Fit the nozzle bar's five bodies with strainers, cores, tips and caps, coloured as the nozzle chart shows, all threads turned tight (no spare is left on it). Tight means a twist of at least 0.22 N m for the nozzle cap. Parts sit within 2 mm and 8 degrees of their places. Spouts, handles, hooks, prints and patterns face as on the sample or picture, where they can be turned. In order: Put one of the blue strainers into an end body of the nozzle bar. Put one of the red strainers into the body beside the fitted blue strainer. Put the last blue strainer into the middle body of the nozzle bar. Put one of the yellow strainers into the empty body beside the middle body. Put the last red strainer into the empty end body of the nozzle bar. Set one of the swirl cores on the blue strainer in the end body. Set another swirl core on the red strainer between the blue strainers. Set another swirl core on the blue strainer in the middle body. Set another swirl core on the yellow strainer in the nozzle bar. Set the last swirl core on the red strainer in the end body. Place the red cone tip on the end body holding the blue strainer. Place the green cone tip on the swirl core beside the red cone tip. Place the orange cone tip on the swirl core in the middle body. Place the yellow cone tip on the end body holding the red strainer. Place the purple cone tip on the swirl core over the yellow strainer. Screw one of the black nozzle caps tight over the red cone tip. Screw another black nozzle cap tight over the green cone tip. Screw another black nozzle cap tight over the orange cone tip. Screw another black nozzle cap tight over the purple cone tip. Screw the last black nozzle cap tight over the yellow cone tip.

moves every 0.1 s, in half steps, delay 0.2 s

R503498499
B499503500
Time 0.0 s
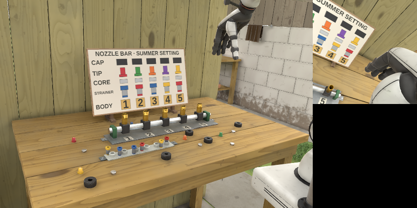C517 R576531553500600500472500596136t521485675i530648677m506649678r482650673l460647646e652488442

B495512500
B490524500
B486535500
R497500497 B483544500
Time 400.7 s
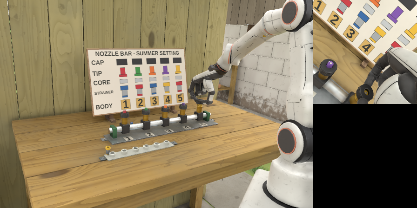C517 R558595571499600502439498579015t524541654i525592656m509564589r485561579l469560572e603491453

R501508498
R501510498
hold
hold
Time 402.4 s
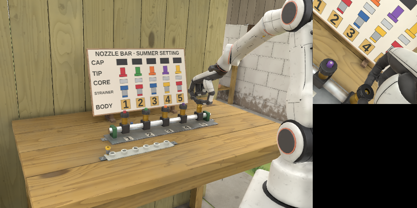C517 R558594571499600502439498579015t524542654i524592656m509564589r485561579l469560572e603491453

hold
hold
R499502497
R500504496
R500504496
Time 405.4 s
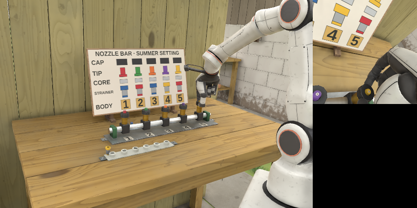C517 R558597570500600503515497599015t524541655i525591656m509564589r485561579l469560572e598491450

R500498500498588499500
R499498497498590499500
R499496497499590497500
R498498499497592497500
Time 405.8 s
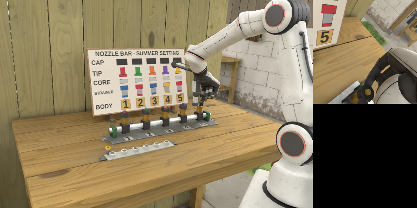C517 R558597570501600502564498577015t523541655i525591656m509564589r485561579l469560572e590494458

R499498497496590498500
R499498497496570500500t501504498i500497499
R499498497497536501500t501500500i500499500
Rt500499500i500501500
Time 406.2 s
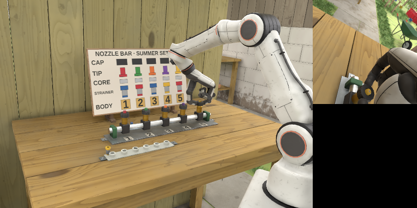C517 R558597570503600501598497519015t523541655i525591656m509564589r485561579l469560572e579506474

Rt500498500i500501500
R501500498498480499500t500497500i500502500
R503498499498444499500t500497500i500502500
R503496499500418500500i500503499
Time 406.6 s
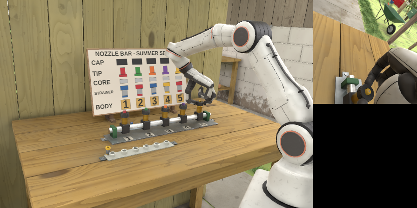C517 R558597570503600500600497505018t524540655i524593657m509564589r485561579l469560572e577508477

R503496497502412501500m500499502r500499502l500499502
R503496499502410501500i500501500m500499508
R503496499501410503500m500497511r501497509l500497507
R503496499501410503500m500498510r501498506l501496506
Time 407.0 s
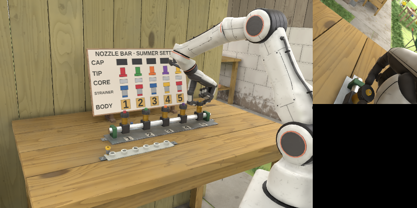C517 R558597570503600500585497553022t523537655i524596656m509564590r485561580l469559572e584499466

R503496499504416502500m500500508r500499504l501498508
R501496498503426503500r500498505l501499506
R501498498501434503500m500501503l501501504
R503496499501446503500l501500502
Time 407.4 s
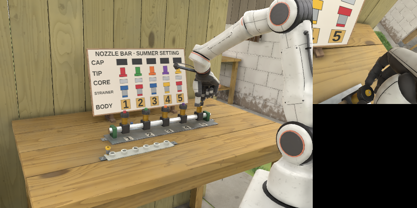C517 R558597570502600502527498596021t524537655i524596656m509561603r486558587l469555581e597491451

R503496499501456503500m500500501r500500503l501500501
R502496501501460503500
R504498502501464503500r500501502
R502498501501468503500
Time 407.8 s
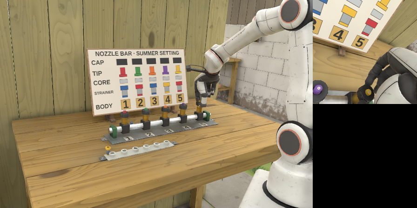C517 R558597570501600502488498599021t524537655i524596656m509562605r486556592l470556584e601490449

R503498499501468503500
R503498499501468503500
R500498500499466502500
R500500500499466502500
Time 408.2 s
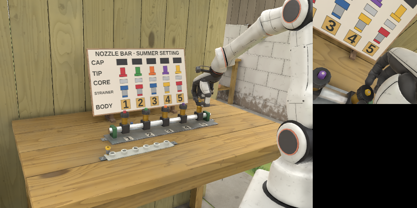C517 R558597571500600503463497593021t524537655i524596656m509562605r486557594l470556584e602490450

R500500500499462502500
R500498500499458502500
R500498500499452502500
R498498499499448502500
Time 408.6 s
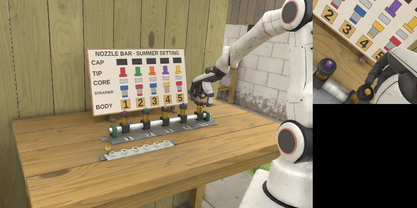C517 R558597571500600502442498582021t524537655i524596656m509562605r486557594l470556584e603491453

R500498500499442502500
R500498500499430502500
R500500500497420501500
R498500499497414501500
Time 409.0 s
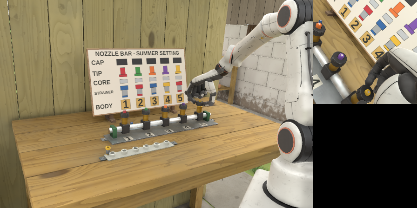C517 R558597571499600502412498547021t524537655i524596656m509562605r486557594l470556584e604495465

R498500499497410501500t500501500
R498500499496412500500t501505500i500495500
R499500497494412499500
R499500497494426498500t500499500i500495500
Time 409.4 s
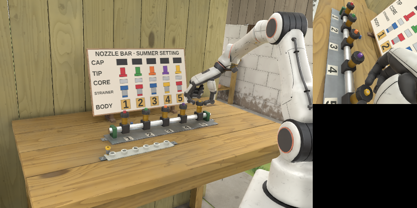C517 R557597571497600502401498483021t524537655i524596656m509562605r486557594l470556584e602507484

R499500497496460498500i500499500
R499500497496502498500t500501499i501497499m500500499r499500499
R502500496496544498500t500506498i501495498m500500496r499500496l500501497
R503498497498574499500t501508497i501492497m500500495r500500496l501500496
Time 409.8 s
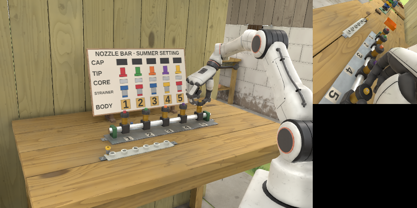C517 R557597571497600500417498444018t524538655i524592657m509562605r486557594l470556584e599516493

R505496498502588501500m500500495r500500496l501501496
R504496495502592501500t502509498i501493498m500500495r500500496l501501496
R504494495504592502500m500500496r500500496
R502496494504590502500m500500496r500501496l500501497
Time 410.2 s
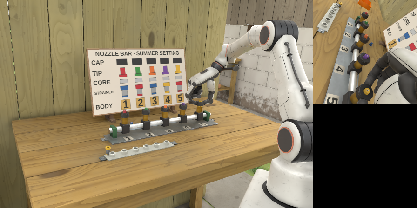C517 R557598571498600499401498487015t524540654i525590656m509562600r486557590l470556581e602506483

R502496494504584500500i501493497m500500496r500501496l500501497
R501496494503574499500
R501496494503564499500m500500496r500501496l500501497
R501498494503554499500
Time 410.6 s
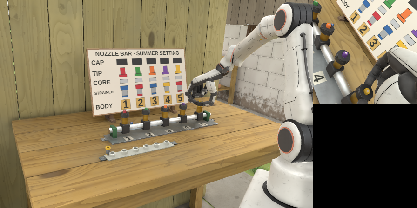C517 R558597571498600500414498551015t523540655i525590656m509562595r486557585l470558577e604495464

R498498495503546497500t502508497m500501497r499501497l500501497
R498496495503540497500m500502498r499502498
R498496495503536499500
R498498495503534499500
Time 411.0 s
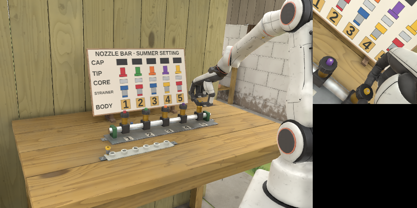C517 R559597571499600501443498582015t523540655i525590656m509562591r486558581l469559574e603491454

R497496497503534499500r500502499
R497496497501534498500
R497498497501532498500
R497498497501534498500
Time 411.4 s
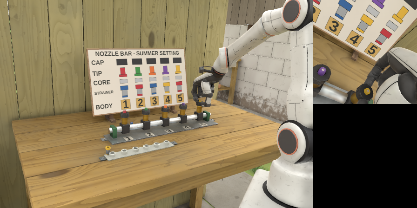C517 R559597571499600502467497594016t523540655i525590656m509564589r486560580l469559572e602490450

R497496497501538498500
R496496498502540496500
R496496498502548496500
R496496498501560498500
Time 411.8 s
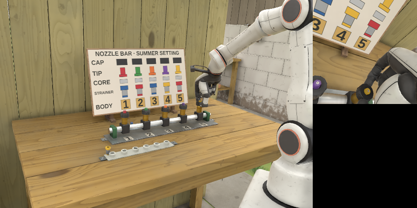C517 R559597570499600502492498600015t523541654i525590656m509564589r486561579l469559572e601490449

R494496498501570498500
R494496498501578498500
R494496499501586498500
R494496499500590496500
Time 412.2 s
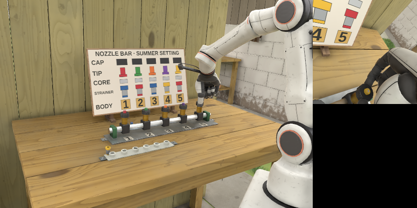C517 R559598570500600502542498591015t523541655i525590656m509564589r486561579l469559572e594492454

R494496499499592497500
R496496500499590497500
R496498500497590497500
R496498500496574498500t502505498i501496498
